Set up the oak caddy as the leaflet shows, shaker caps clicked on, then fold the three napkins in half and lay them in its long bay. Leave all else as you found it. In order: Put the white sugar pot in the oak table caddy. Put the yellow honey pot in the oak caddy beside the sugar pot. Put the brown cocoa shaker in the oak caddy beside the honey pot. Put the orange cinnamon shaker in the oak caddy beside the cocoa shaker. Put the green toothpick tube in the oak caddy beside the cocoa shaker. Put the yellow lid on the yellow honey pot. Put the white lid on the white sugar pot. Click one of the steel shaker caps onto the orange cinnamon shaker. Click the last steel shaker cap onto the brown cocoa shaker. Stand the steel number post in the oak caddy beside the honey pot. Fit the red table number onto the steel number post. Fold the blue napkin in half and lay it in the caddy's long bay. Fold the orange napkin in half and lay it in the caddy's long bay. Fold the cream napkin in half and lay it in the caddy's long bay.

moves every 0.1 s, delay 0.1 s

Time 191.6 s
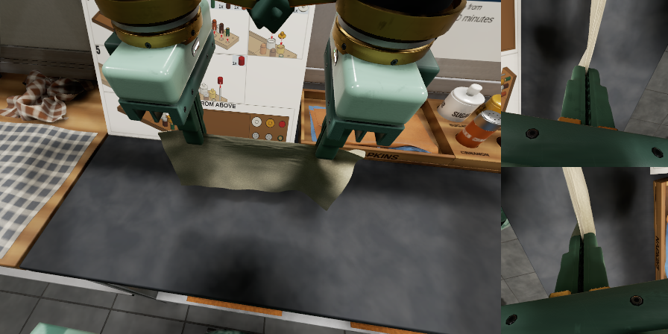C554 R527553297500600507515493599002e593519289 L487553303501600507484507401002e415513310 E508554

R546497497502500498500e541496471 L546498496
R546497497502500499500e540497467 L546498497503500500500
R546497498503501499500e538502466 L546497497503500499500
R545498501504501498500 L544497500504500499500
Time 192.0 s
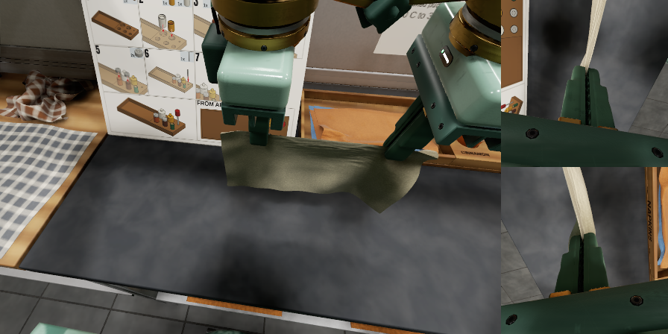C554 R549552296501599511516489598002e615518273 L509552302501599510484510402002e439509313 E508554

R542498506505500498500 L542498505506500499500
R540498513507500498500e524506470 L540498513508500498500
R537498520509500498500 L537498519510500498500
R534498526512500498500 L534498526512500498500
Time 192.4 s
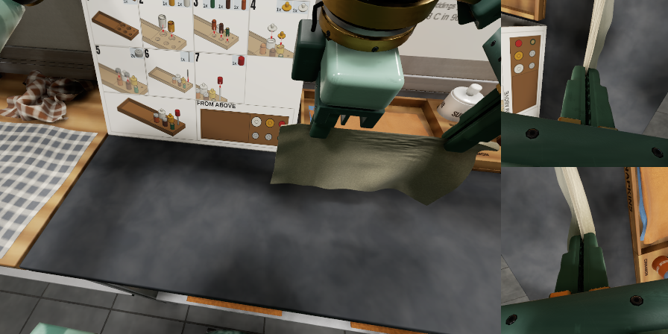C554 R564551299502598519516481597002e624521263 L525551305503598518485519403002e452508312 E508554

R533498531513500497500 L533498531513500498500
R532499533514501497500 L532498532514500497500e525512497
R530499535514501498500 L530498534514500497500e524514497
R525500536513500498500 L526499536513500498500e520517498
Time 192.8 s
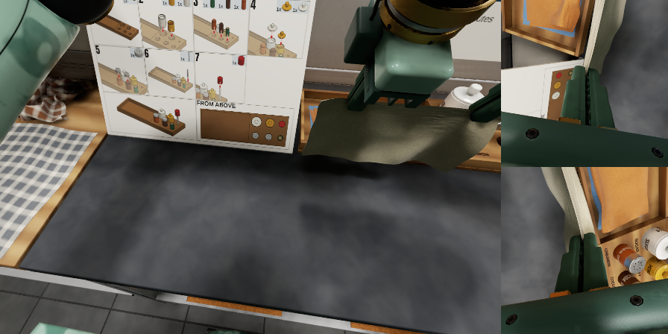C554 R580551314506592538515461591002e630530255 L540551320506592538486538409002e467513310 E508554

R521501538513500498500 L521501538513500498500
R515503542512501498500 L516502541513500498500
R510503544512501498500e492524514 L512502543512500498500
R507504545511500498500e489526517 L508503544511500498500
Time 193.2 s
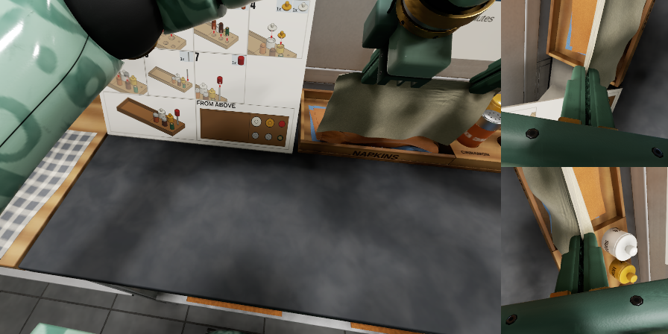C554 R587551328508586551513449585002e630537256 L547552334507586551487552415002e472518309 E508554

R506505545511500499500e487525518 L507504545511501497500
R505506545511500499500 L507505545511501498500
R505505545511500499500 L506504545510500498500
R504504541510500499500 L505503540510500498500
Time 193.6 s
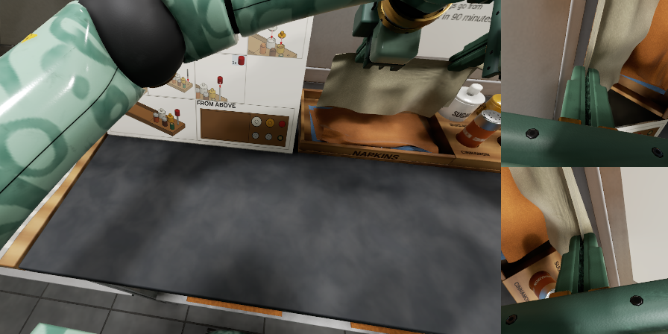C554 R591554350510576564511435576002e623548265 L551554356510577564488564424002e476527309 E508554

R503503534509501499500 L505502534509500498500
R502503525507501499500 L503502525507500499500
R501502517 L502501517
R499500508503500500500 L501499508502500500500
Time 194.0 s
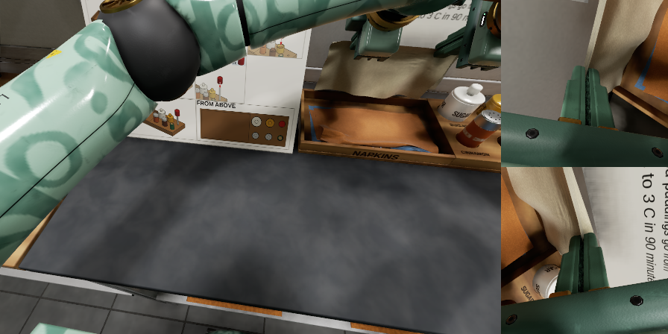C554 R592555360512571570511429570002e620552268 L552556366511571570489571430002e478529308 E508554

hold
R499499500 L499499500
R499499500
hold
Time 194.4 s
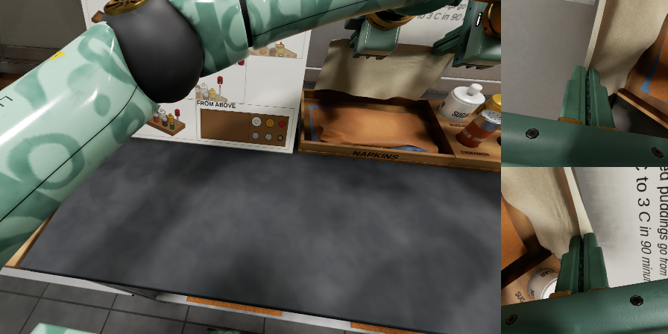C554 R592555362512569571511428569002e619553269 L553556368511570571489571431002e479529308 E508554

L500499499501500500500
R499499499
R498499499
L499499500
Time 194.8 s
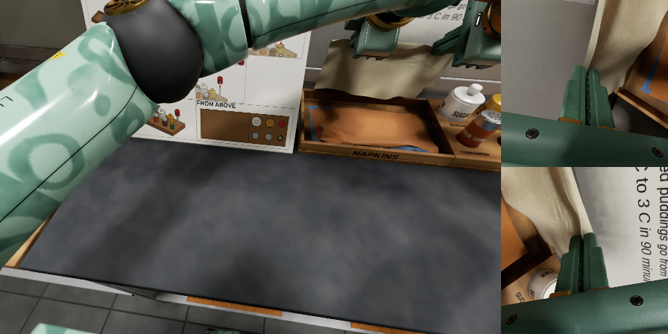C554 R592555362512569571511428568002e619553269 L553556368511569571489572431002e478529308 E508554

hold
hold
hold
hold
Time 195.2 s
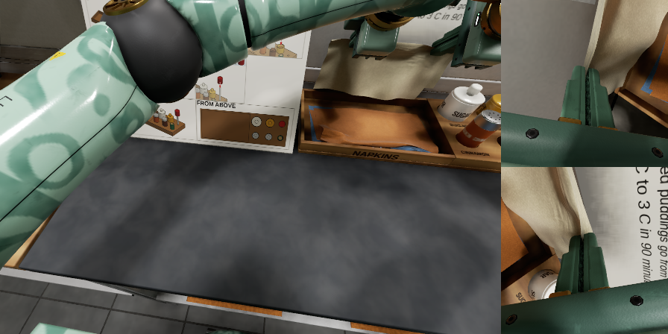C554 R592555362512569571511428569002e619553269 L552556368511570571489572431002e478529308 E508554

hold
hold
hold
hold
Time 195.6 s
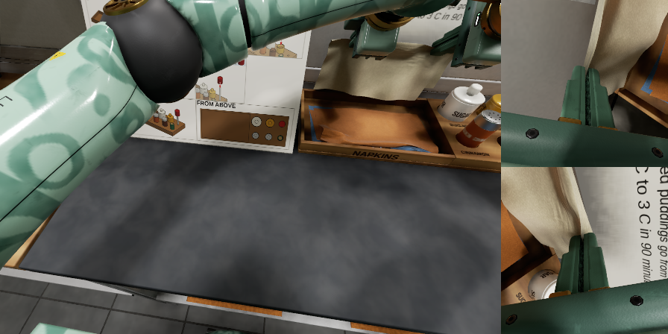C554 R592555362511569571511428569002e619553269 L552556368511570571489572431002e478529308 E508554

hold
hold
hold
hold
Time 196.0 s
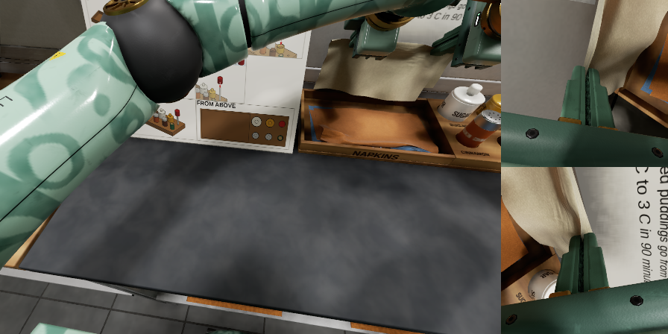C554 R592555362511569571511428569002e619553269 L552556368511570571489572431002e478529308 E508554

hold
R500502499499500500500 L500503499
R500506498 L501507498499500500500
R500511498499500500500 L501511498
R501513497499500501500 L500513496498500500500
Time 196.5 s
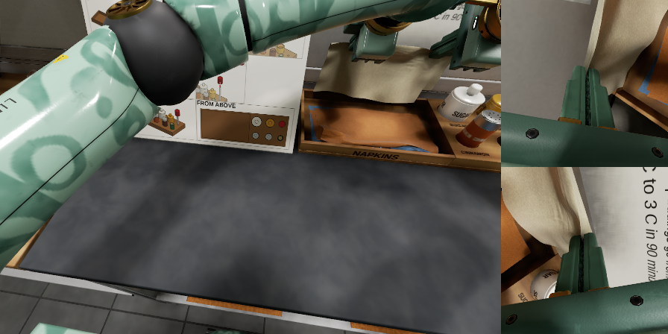C554 R592557361511570570511429569002e619553269 L553558367511570570489571431002e478530308 E508554

R500514494498500501500 L499514494497500500500
R499514491497500500500 L499515491497500500500
R498515489496500500500 L498514489496500501500
R498514487495500501500 L498513488495500501500
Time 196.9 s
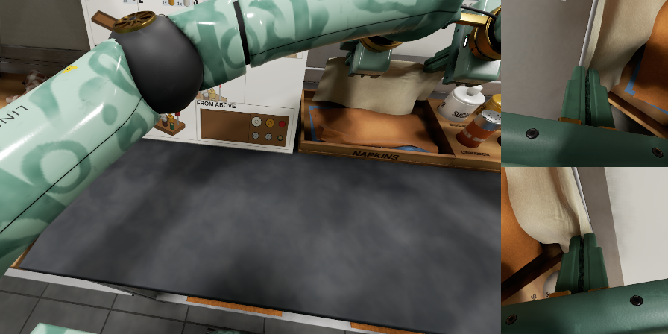C554 R592564359511573568511431572002e620556267 L553564365511573568489568428002e478533309 E508554

R498512486494500501500 L498512487494500501500
R498512486494500501500 L498512486494500501500
R498512486493500501500 L497512485493500501500
R498511486493500501500 L497512486493500501500e497501501
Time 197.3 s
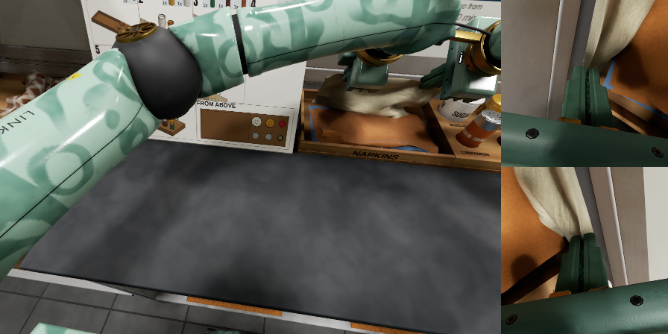C554 R591569353510578561513438577002e622556265 L552570359509579561488562422002e477536309 E508554

R497510485493500501500 L497511486493500501500
R497511485493500501500 L498511485493500501500
R498511485492500501500 L498511485493500501500
R498511486492500501500 L498512486493500501500
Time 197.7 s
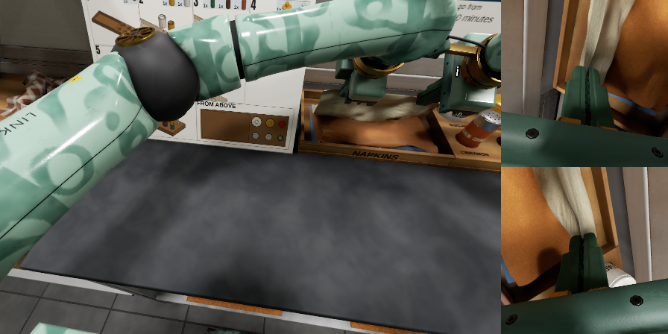C554 R590575347508584553514446583002e623556263 L551575353508585553487553416002e476537310 E508554

R498511486493500501500 L498512486492500501500
R497512486493500501500 L497512486492500501500
R498512486492499501500 L498511486493500501500
R498512486492500501500 L498512486493500501500
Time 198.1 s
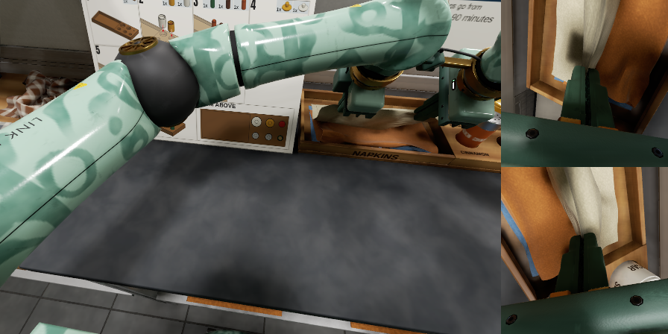C554 R589580341507590544514456589002e624556262 L550581348507590543486544411002e475539310 E508554

R498512486493500501500 L498512485493500502500
R497512486493500501500 L497512486493500502500
R498510488494500501500 L498511488494500501500
R498509490495500501500 L498509490495500500500
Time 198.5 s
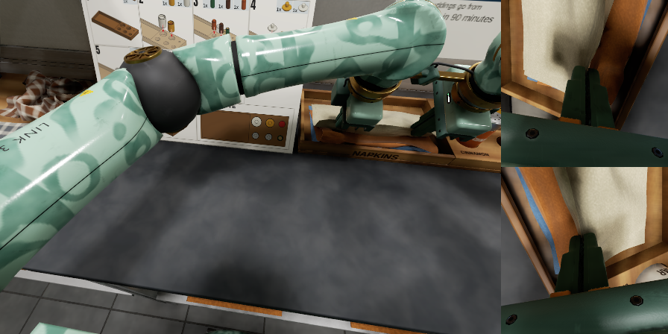C554 R588585336505594534515466593002e625556261 L549586342505594534485534407002e476542310 E508554

R498506492496500501500 L499506493496500500500
R499504495 L499504495
R500502497499500500500 L499502497499500501500
hold
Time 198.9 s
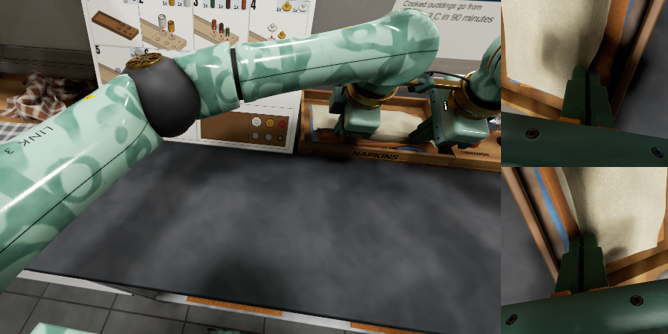C554 R588588333504595530515470594002e625556260 L549589339505595530485530406002e475543310 E508554

hold
R500494503502500500500 L501495503502500499500
R501489507505500499500 L501490507504500499500
R501485511507500499500 L501484511507500499500
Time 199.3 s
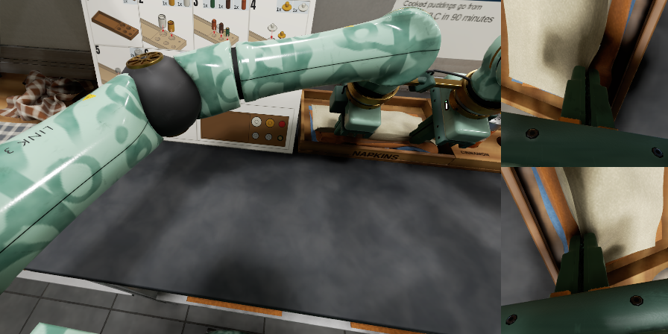C554 R588587334505595531515468594002e625556260 L549588340505595531485532406002e475543310 E508554

R502482515509500498500 L502481514509500498500
R502479517510500498500 L503479517510500498500
R502478518510500499500 L502478518510500499500
R503477519510500499500 L503476518511500499500
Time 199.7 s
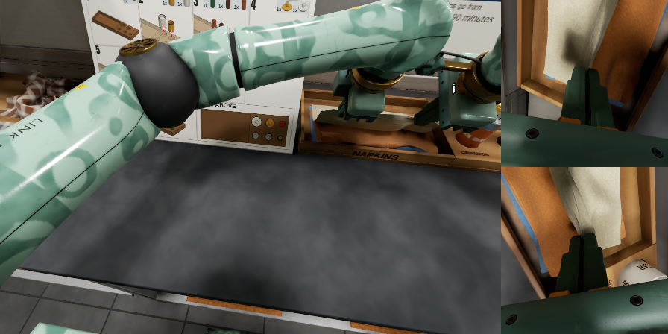C554 R589579341507590543514456589002e625555261 L550580347507590543486543411002e475540310 E508554

R503477519511500498500 L503477518511500498500
R503477519511500498500 L503477519510500498500
R503477519510500499500 L502478520510500498500
R503477519510500499500 L503477519511500498500
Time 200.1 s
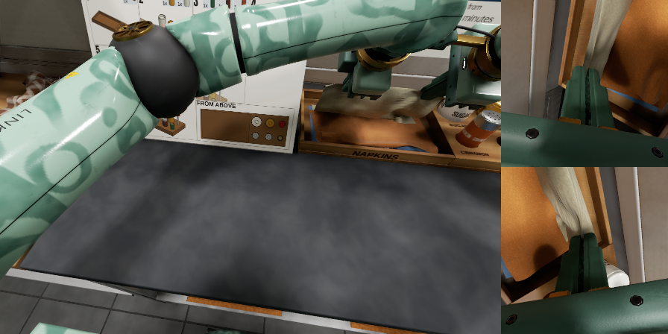C554 R590570349509582556513443581002e623554263 L551570355509583556487556418002e476536310 E508554

R502478520511500498500 L503477519511500498500
R502479520510500498500 L503478520509500499500
R503479521509500499500 L503480521508500499500
R503482519507500499500 L503483519507500499500
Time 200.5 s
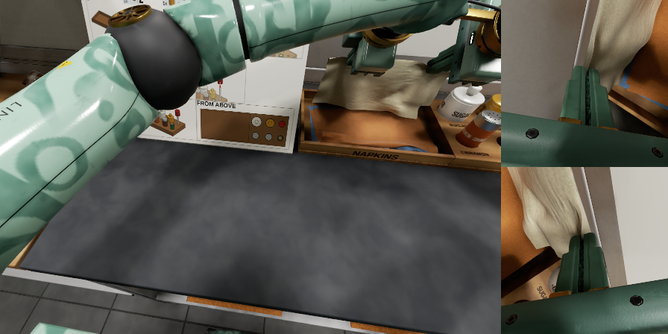C554 R592560358511574567511432573002e621554267 L552561364510574567488567427002e478532309 E508554

R502486517506500499500 L502486517506500499500
R502490512 L501490513504500499500
R501494508503500500500 L501494508503500499500
R501497504 L501496503
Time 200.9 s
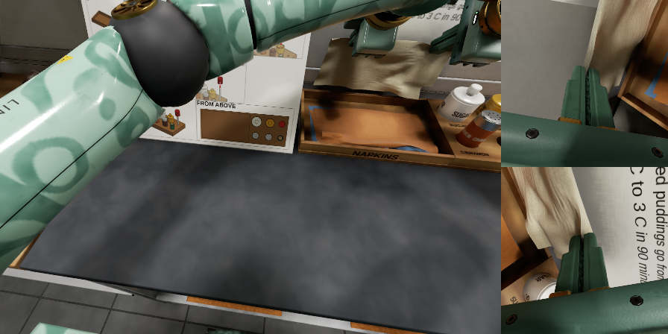C554 R593555364511569572511428568002e619553270 L553556371511569572489572432002e480530307 E508554

hold
hold
R499499499
hold
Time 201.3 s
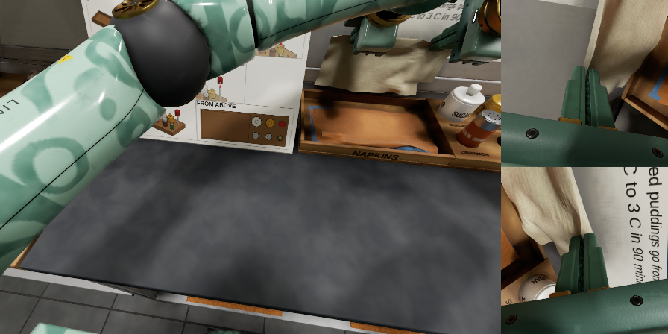C554 R593555365511568572511427567002e618553270 L554555371511568572489573433002e480529307 E508554

hold
hold
hold
hold
